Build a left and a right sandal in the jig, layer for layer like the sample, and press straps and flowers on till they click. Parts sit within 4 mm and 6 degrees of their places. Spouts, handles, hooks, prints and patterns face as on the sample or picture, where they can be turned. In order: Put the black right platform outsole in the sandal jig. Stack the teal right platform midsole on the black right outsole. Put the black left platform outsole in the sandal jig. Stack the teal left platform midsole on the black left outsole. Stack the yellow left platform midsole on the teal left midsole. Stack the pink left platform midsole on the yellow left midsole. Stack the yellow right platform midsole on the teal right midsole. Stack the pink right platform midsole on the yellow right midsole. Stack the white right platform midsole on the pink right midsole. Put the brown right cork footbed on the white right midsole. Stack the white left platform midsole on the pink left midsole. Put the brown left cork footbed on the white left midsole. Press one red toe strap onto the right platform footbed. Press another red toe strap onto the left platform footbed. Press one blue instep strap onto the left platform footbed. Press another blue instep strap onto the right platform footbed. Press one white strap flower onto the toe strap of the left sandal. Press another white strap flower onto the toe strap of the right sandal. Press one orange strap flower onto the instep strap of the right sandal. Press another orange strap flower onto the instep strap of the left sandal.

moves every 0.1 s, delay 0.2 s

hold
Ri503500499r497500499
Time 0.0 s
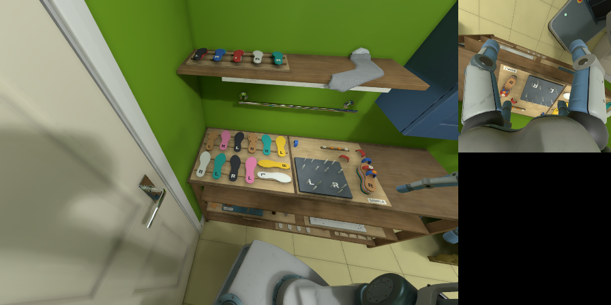C550 R650609290500600500416500555160t500407658i593500658m500593658r407500658e600553240

Ri511500495r489500495
Ri518500490r482500490
Ri521500487r479500487
hold
Ri513500491r487500491
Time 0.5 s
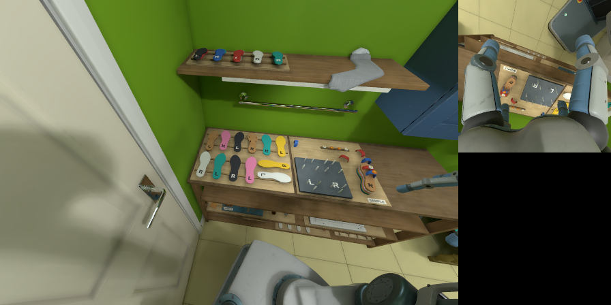C550 R650609290500600500416500555160t500407658i608500650m500593658r392500650e600553240

Ri508500493r492500493
Ri507500494r493500494
hold
R498501503
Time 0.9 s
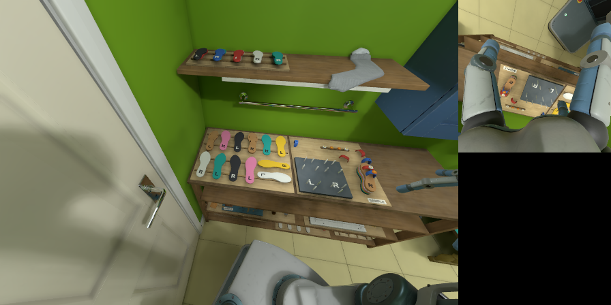C550 R650609290500600500416500555160t500407658i622500640m500593658r378500640e600553240

R490505516501500501500
R476513536501500502500
R458522557501499503500
R437530570501499504500
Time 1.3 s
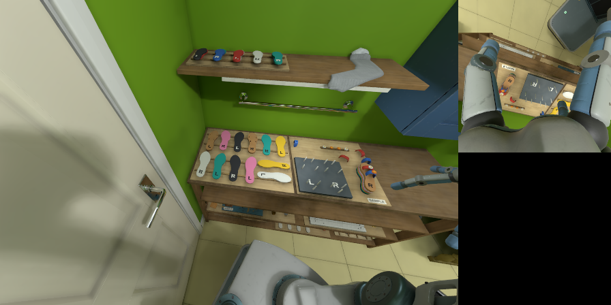C550 R645611297499600501416498555160t500407658i624500639m500593658r376500639e600553244

R417536574501499504500
R399541570500499503500
R386544557499499501500
R381544539499499500500
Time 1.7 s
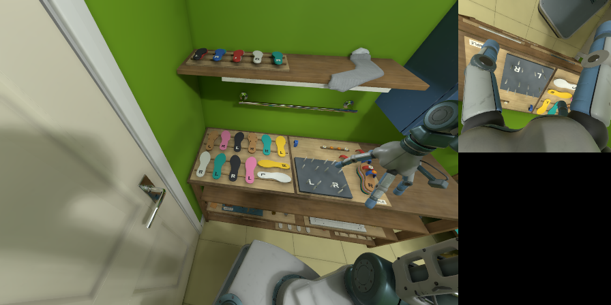C550 R611626327493600501416494553160t500407658i624500639m500593658r376500639e594553259

R386542521499499499500
R398539505500498497500
R415533494501498497500
R435526489501498497500
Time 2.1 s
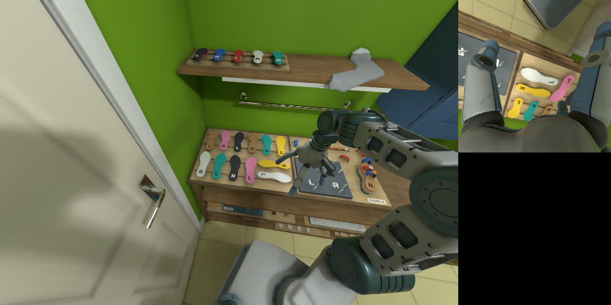C550 R564645337497600498415498552160t500407658i624500639m500593658r376500639e580553273

R457518490501498498500
R477510493
R492503497
hold
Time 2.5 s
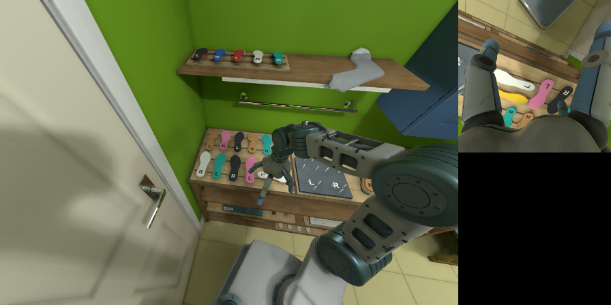C550 R544653333501600499414501550160t500407658i624500639m500593658r376500639e572553277

hold
R500500500
B501500501
B507500510
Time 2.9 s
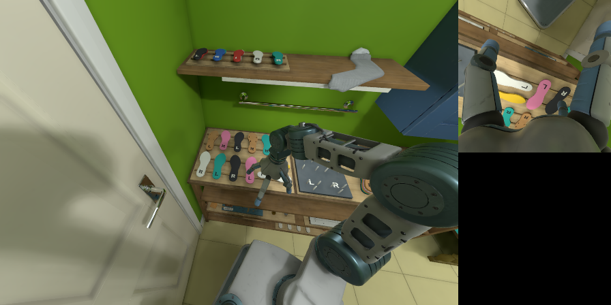C550 R543653333500600500413500550160t500407658i624500639m500593658r376500639e572553277

B516500524
B527501540
B536502553
R499500501 B542502562
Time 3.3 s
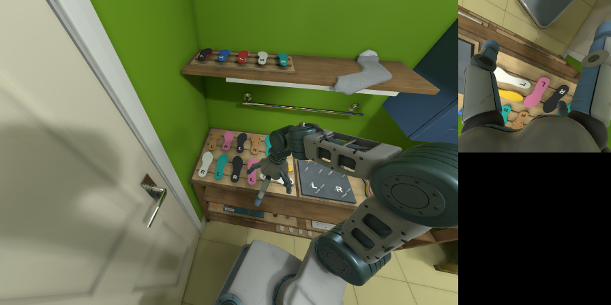C550 R543653333500600500413500550160t500407658i624500639m500593658r376500639e572553277

B546503566
B547503568
B546503566
B542503559
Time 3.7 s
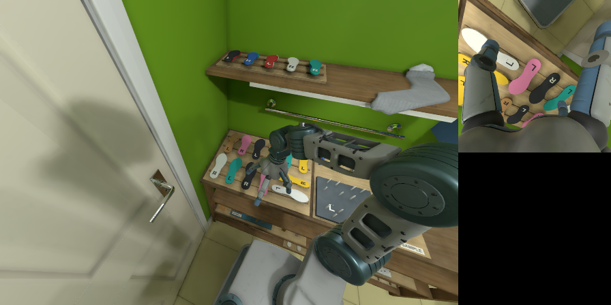C550 R543653333500600500413500550160t500407658i624500639m500593658r376500639e572553277

B536502550
B527501537
B517501523
R501500499501500500500 B507501510
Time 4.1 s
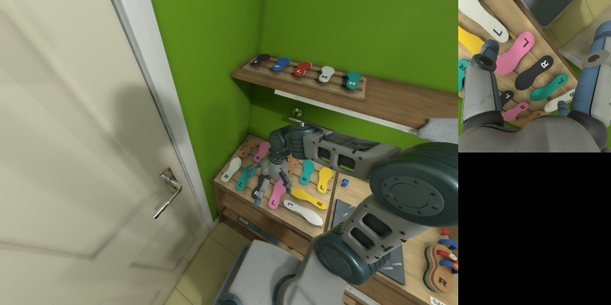C550 R543653333500600499413500550160t500407658i624500639m500593658r376500639e572553277

hold
hold
hold
hold
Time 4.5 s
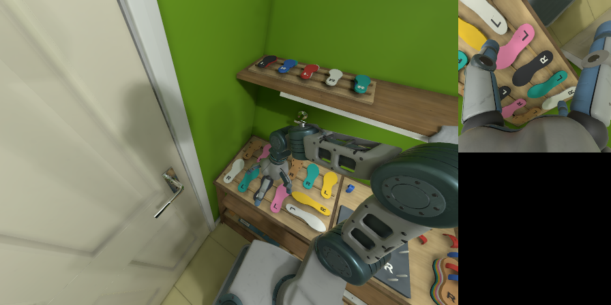C550 R543653333500600500413500550160t500407658i624500639m500593658r376500639e572553277

R500502500t500512500m500488500 B500500500
R500504501
R500505502t500511500m500489500
R500506502t500510499m500490499
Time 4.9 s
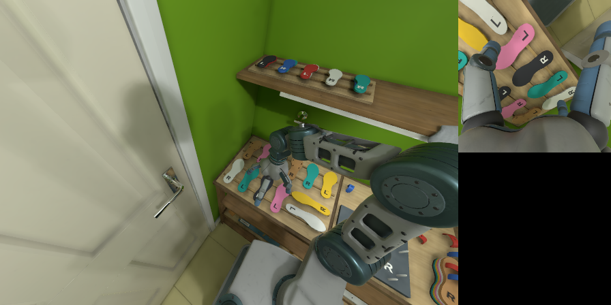C550 R543654334500600500413500550150t500416658i624500639m500585658r376500639e572554278

R500507502t500511500m500489500
R500509503t500511500m500489500
R500510503t500512500m500489500
R499511503t500511500m500489500
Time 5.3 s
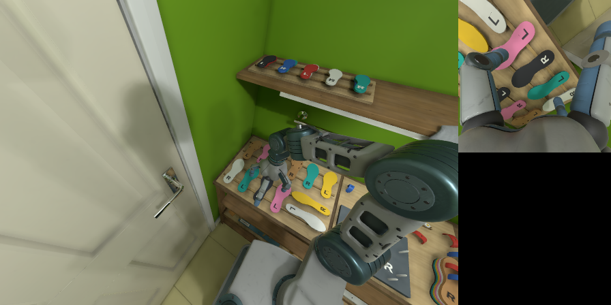C550 R543657335500600500413500550125t500429658i624500639m500573658r376500639e571554280

R500512503t500511500m500489500
R500513504t500512500m500489500
R500513504t500512500m500489500
R500513504t500512500m500489500
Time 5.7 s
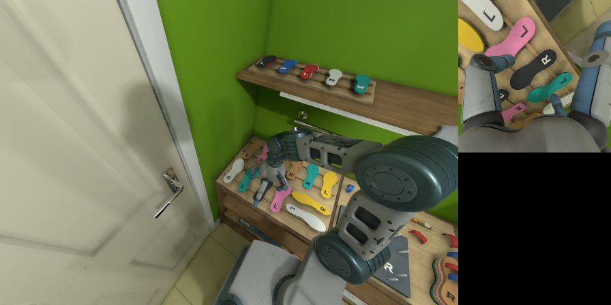C550 R543662336500600500413500550099t500443658i624500639m500560658r376500639e569555284

R500513504t500512500m500488500
R500512504t500512500m500488500
R500511503t500511500m500487500
R500510503t500506500m500488500
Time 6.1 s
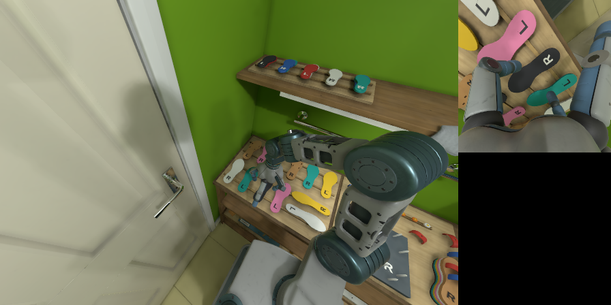C550 R543668338500600500413500550071t500458658i624500639m500547658r376500639e567557288

R500510503t500503500m500494500
R499508503t500503499m500496499
R499507502t500501500
R500505502
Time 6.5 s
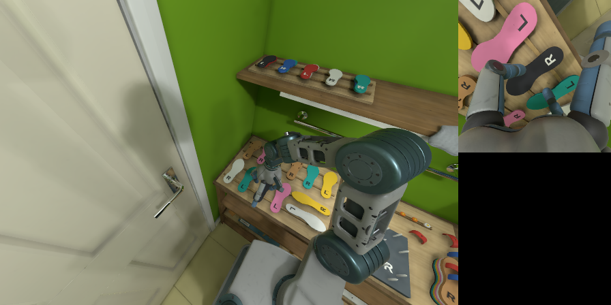C550 R543672339500600500413500550054t500464658i624500639m500537658r376500639e566558291

R500504501m500499500
R500503500
R500502500
hold
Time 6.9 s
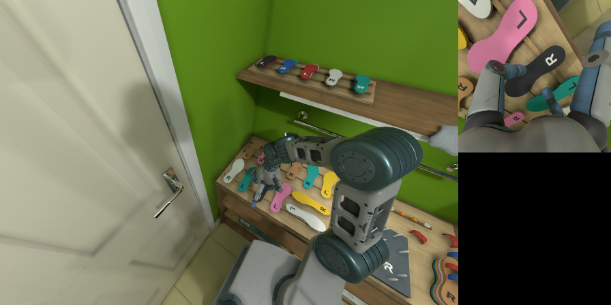C550 R543674340500600500413500550052t500465658i624500639m500536657r376500639e565559293

hold
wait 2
R500507497
R500515495
R500519496
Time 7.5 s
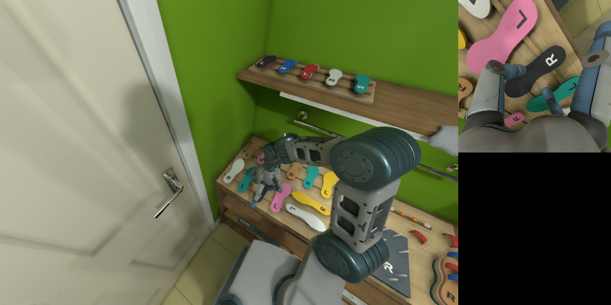C550 R543675340500600500413500550052t500465658i624500639m500535657r376500639e565559293

R500518498
R500513500500500500500
R500508500
R500509500t500511500m500489500
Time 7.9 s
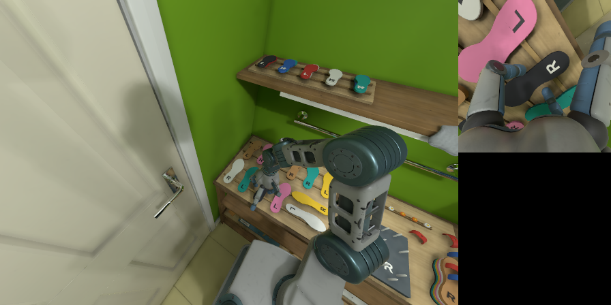C550 R543681339500600500414500550052t500465657i624500639m500535657r376500639e563562297

hold
hold
Rt500506498m500492498
Rt500511495i497500502m500484494r503500502
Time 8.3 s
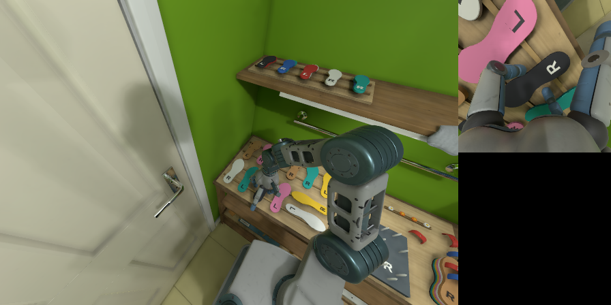C550 R543681339500600500414500550050t500466659i624500639m500535659r376500639e563562297

Rt500516494i494500505m500477491r506500505
R501509499t500515495i493500506r507500506
Rt500510497i493500505r507500505
Ri493500505r507500505
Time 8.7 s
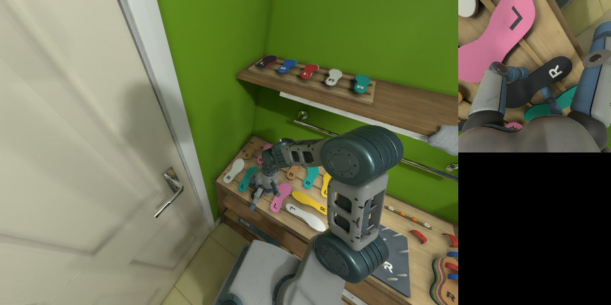C550 R542682339499600501413499550038t500474656i620500641m500531656r380500641e563562297

Ri493500505r507500505
Ri493500505r507500505
R500500501500500500500i493500505r507500505
Ri493500504r507500504
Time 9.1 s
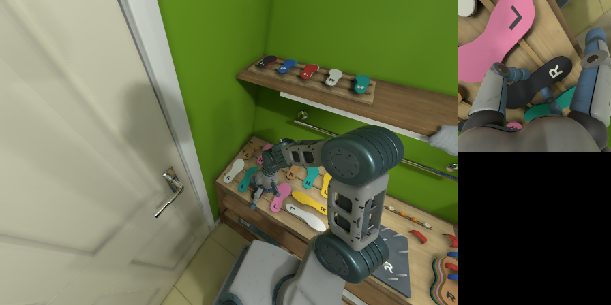C550 R542682339499600501413498550037t500475656i612500648m500531656r388500648e563562297

Ri493500504r507500504
Rt500509496i493500504r507500504
R500500500i493500504r507500504
hold
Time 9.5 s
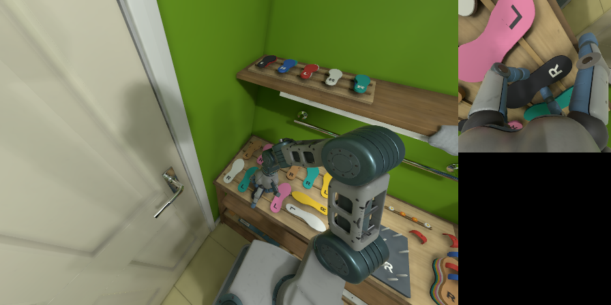C550 R542681339499600501413498550036t500474656i604500653m500530657r392500650e563561296

hold
Ri499500500r508500504
hold
R500500500500500500500
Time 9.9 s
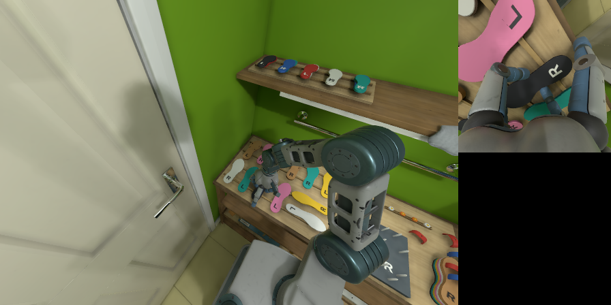C550 R542681339499600502413498550036t500474656i598500656m500529657r393500651e563561296

hold
Ri499500500r506500503
hold
Rt500506497m500489496r503500502
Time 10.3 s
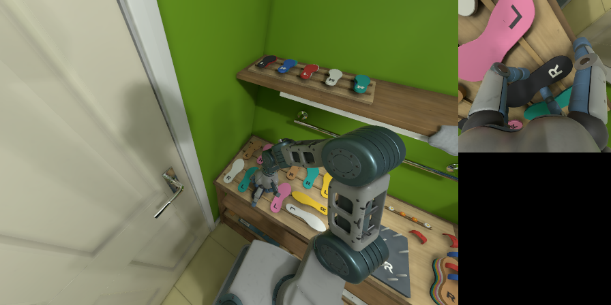C550 R542681339499600502413498550037t500474656i597500656m500529657r397500653e563561296

Rt500501500i501500500m500498500r501500500
Rt500498500m500502500r499500500
Rt500496500m500504500
Rt500493500i505500498m500506500r497500498
Rt500492501i515500492m500506500r494500496
Ri518500489m500503500r492500495
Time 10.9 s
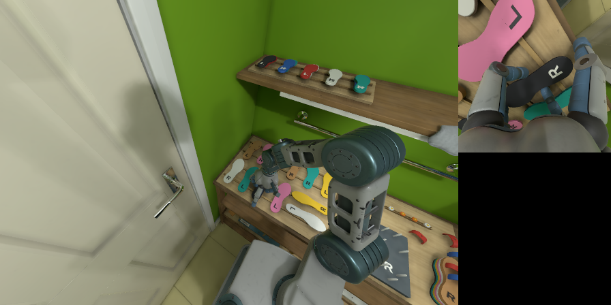C550 R542681339499600502413498550045t500469656i599500655m500533657r395500652e563561296

Ri517500488r484500489
Ri512500491r483500487
Ri508500493r489500491
Rt500498501i505500495
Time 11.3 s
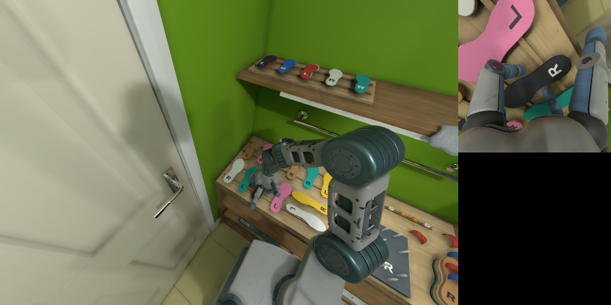C550 R542681339499600502413499550053t500465657i618500643m500536657r381500642e563561296

hold
Ri502500498
R500502499499501500500t500501500m500497500
R499507496498502499500t500505499i499500501m500492498r503500503
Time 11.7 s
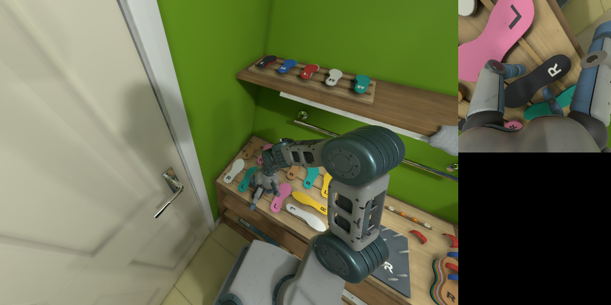C550 R542681339499600501413499550053t500464657i623500639m500536657r376500638e563561296

R498509494497503498500t500500501i501500499m500499500r499500500
R498509494t500508500m500492500
Rt500502500i501500499m500497500r499500499
Rt500507497i497500502m500489497r503500503
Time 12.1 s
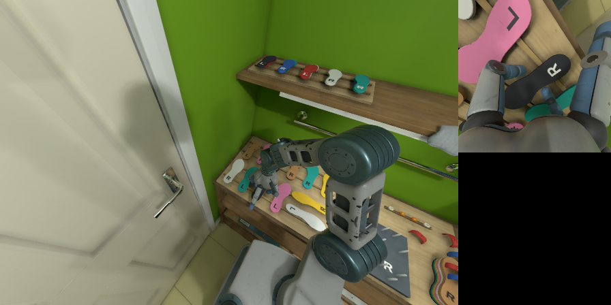C550 R542682339501600500415501553049t500466657i624500639m500534656r376500638e562562297

Rt500512495i493500506m500481493r507500506
R500509495
Ri493500505r507500505
Ri493500505r507500505
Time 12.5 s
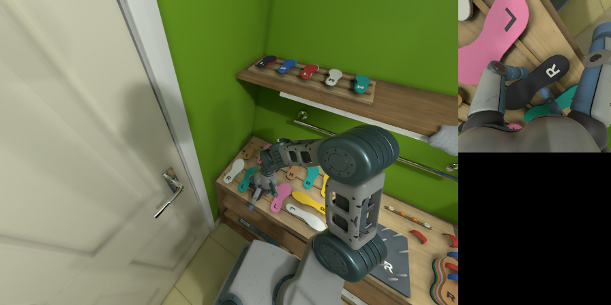C550 R541682339501600500415501553038t500472655i619500643m500528654r381500643e562562297

Ri493500505r507500505
Ri493500505r507500505
R500500500500500500500i493500505r507500505
Ri493500504r507500505
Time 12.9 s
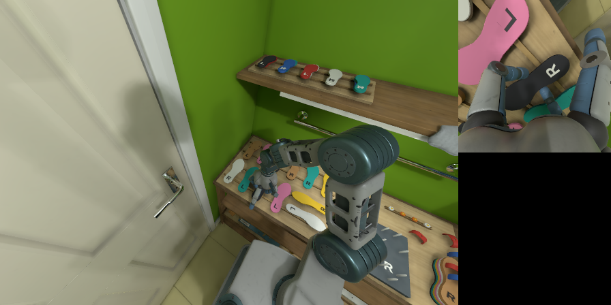C550 R541682339500600500415501553037t500472655i611500648m500528654r388500648e562562297

Ri493500504r507500505
Ri493500504r507500505
R500500500500500500500i493500504r505500503
Rt500508498r502500502
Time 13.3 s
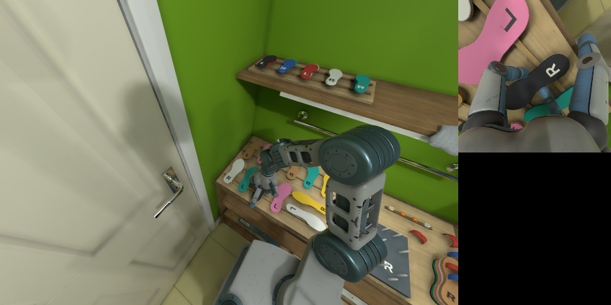C550 R541682338501600500415501553037t500472655i603500653m500527655r390500649e562562297

Rr501500500
hold
Rt500506497m500489496r499500500
Rt500502499m500496499r501500500
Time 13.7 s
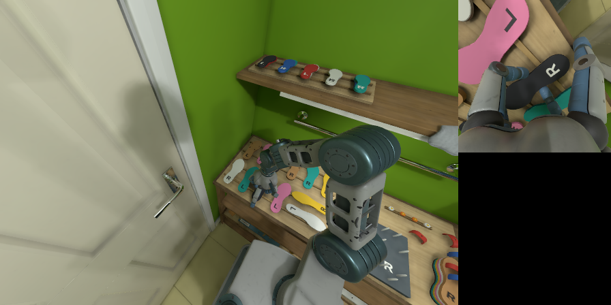C550 R541682338501600501415501553037t500472656i598500656m500528655r390500649e562561296

Rt500499500i501500500m500501500
Rt500497500m500503500r501500501
hold
Rt500498500r502500502
Ri499500500r502500501
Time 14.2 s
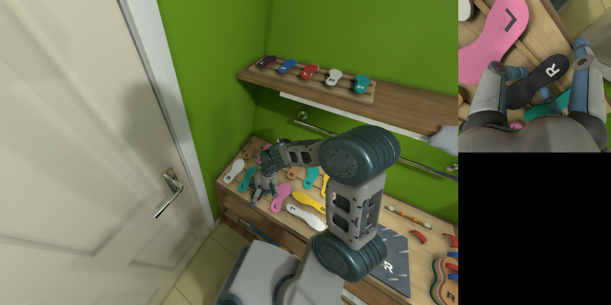C550 R541682338501600500415500553041t500470656i599500656m500530655r389500649e562561297

hold
hold
R501494498498500500500
R501488497
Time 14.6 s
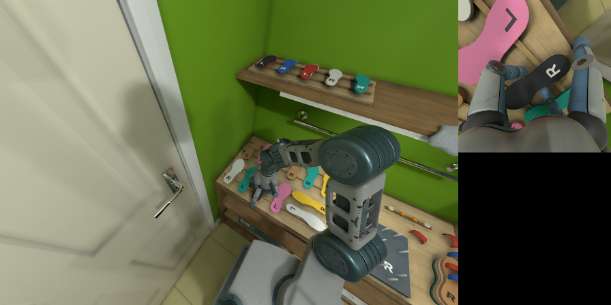C550 R541682338501600500415500553043t500469656i598500656m500531655r390500649e562562297

R501483498t500499500i504500498r499500499
R501483498t500497501i514500492m500503501r493500495
R500489500t500496501i515500491m500504501
R500496500i514500491m500505502r494500495
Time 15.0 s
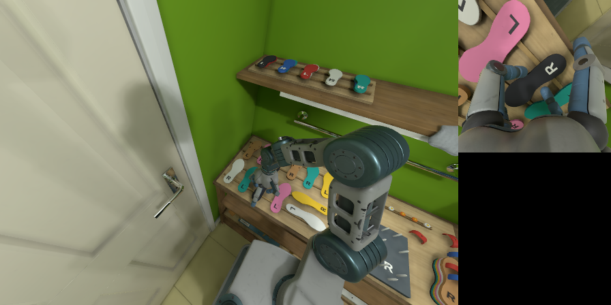C550 R541676338501600499415501553044t500468656i600500655m500531655r390500649e564559293

Rt500498501i513500491r494500495
R500500500i511500491r494500495
Ri508500493r495500495
Ri505500495r495500496
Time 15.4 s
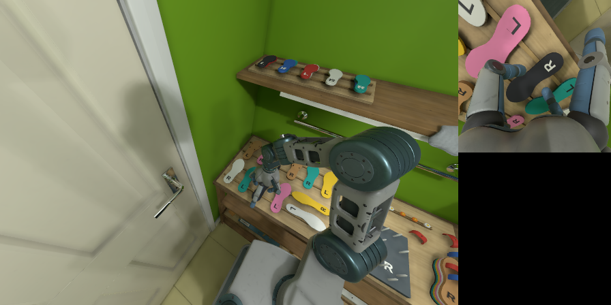C550 R541674337501600499415501553052t500464657i617500644m500535657r382500643e564559292

hold
Rm500501500
R500501500t500501500m500499500
R499506500501498500500m500499500
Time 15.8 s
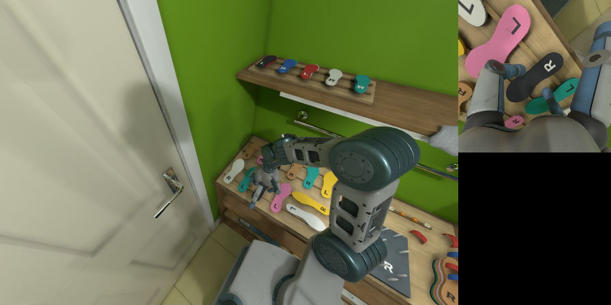C550 R541674337501600499415501553053t500464657i623500638m500536657r376500639e564559292

R498511500501497500500m500499500
R498514500
R499513500
R500510500
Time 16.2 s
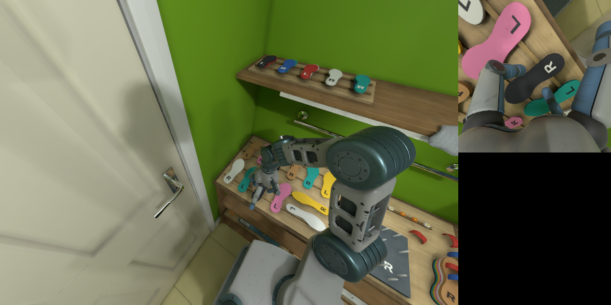C550 R541678338501600499414501551051t500465657i624500638m500535657r376500638e562560294

R500506500
hold
hold
Rt500506500m500495500
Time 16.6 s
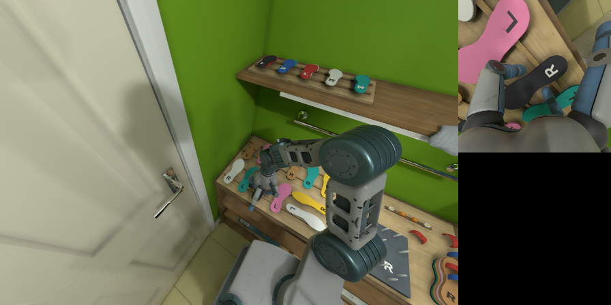C550 R541681338501600500414501551051t500465657i624500638m500535657r376500638e561561296

Rt500502500m500499500
Rt500505499i499500501m500492498r501500501
Rt500509497i497500503m500485495r505500504
Rt500512495i494500505m500481493r507500506
R500500500i493500505r507500506
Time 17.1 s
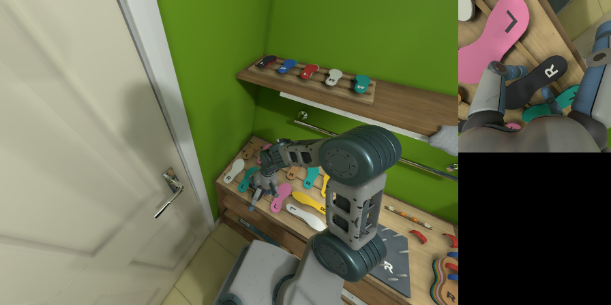C550 R541681338501600499414501551042t500469657i623500638m500531656r377500639e561561296

Rt500510496i493500505m500485494r507500505
Ri493500505r507500505
Ri494500504r507500505
Ri494500504r507500505
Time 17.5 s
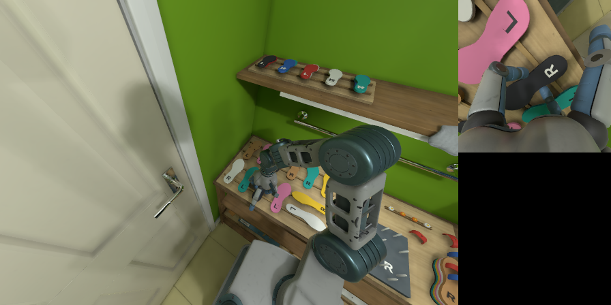C550 R541681338501600499414501551037t500472656i616500644m500528656r385500646e561561296

Ri494500504r507500505
R501499499r507500505
R503490498i495500503
R508480495i495500503r503500502
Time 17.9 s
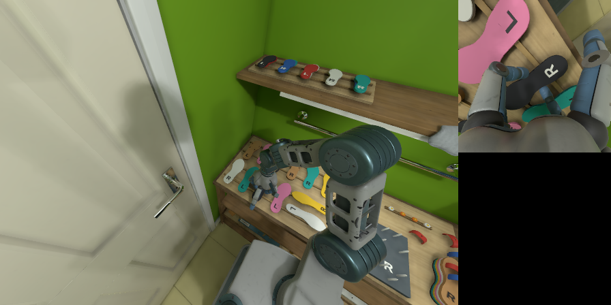C550 R541681338501600500414501551037t500472656i609500649m500528656r390500650e562561296

R521478486t500509497r498500498
R534483477500500500500i496500503r496500497
R542488473501500500500
R545491472i496500503
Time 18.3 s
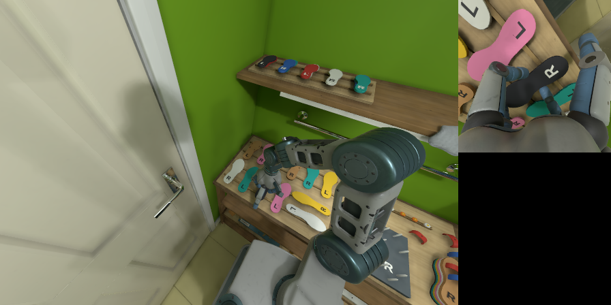C550 R547674333501600500414501551037t500472656i604500652m500528656r393500652e570556286

R545493471i494500503
R545493471e529497463
R545493470500501499500e529500461
R546493470e525500460
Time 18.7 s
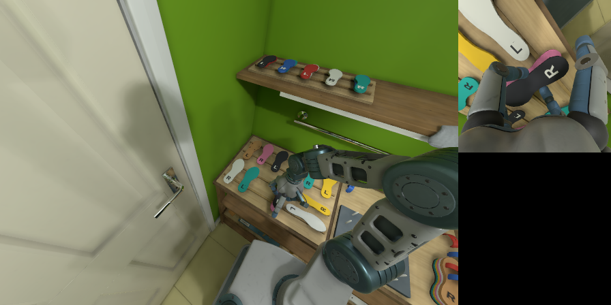C550 R566670321501600501414500551037t500472656i599500655m500527656r391500650e582554270

R545493470e520499461
R545493471e516499462
R545493471e513499464
R545493471500501499500e510500465
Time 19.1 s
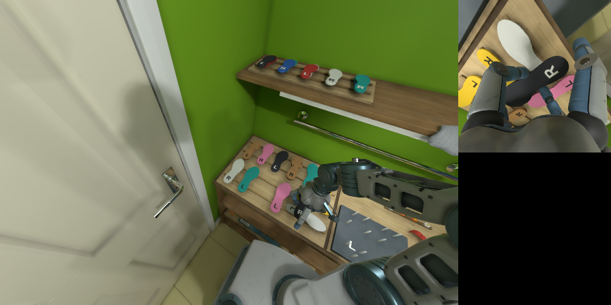C550 R586667309501600501414500551037t500472656i597500656m500527656r391500650e591553253

R545494470
R546495470
R546496471500501500500
R546497471501501499500
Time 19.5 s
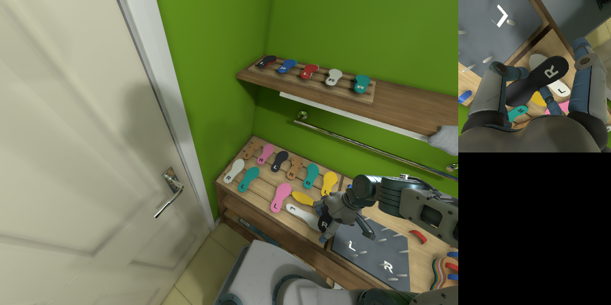C550 R605664296502600502414500552037t500472656i597500656m500527656r391500650e595553240

R545499471
R545501471
R546501471
R546501470500501499500
